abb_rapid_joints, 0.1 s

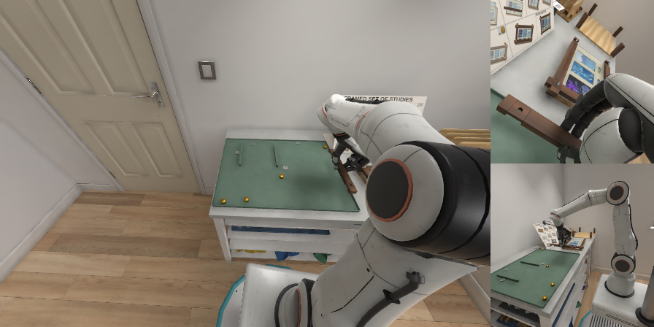R joints 5 6 106 -63 80 73, 561 -173 106, -1 0 -100, 9 -100 0, 20, tips 21 45 176, 34 86 178, 9 87 178, -14 60 80, -31 59 73. Torso joints 340. Base. Camera 22 168 609, 70 10 -71, 15 -99 0
MoveAbsJ [5.0,5.6,105.5,-62.9,79.8,72.6], vmax, fine, tool0;
g_MoveTo 19.7;
Set_thumb [21.3,45.5,176.0];
Set_index [33.6,86.2,178.3];
Set_middle [9.5,86.7,177.9];
Set_ring [-14.1,60.1,79.8];
Set_little [-31.0,59.4,72.5];
Set_torso [339.9];
Set_base [0.0,0.0,0.0];

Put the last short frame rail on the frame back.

MoveAbsJ [5.1,5.6,105.5,-62.9,79.7,72.4], vmax, fine, tool0;
g_MoveTo 4.4;
Set_thumb [24.3,75.5,165.1];
Set_index [30.8,68.5,172.2];
Set_middle [8.5,72.8,171.0];
Set_ring [-14.6,60.0,79.9];
Set_little [-30.0,58.5,73.2];
Set_base [0.1,-0.1,0.0];
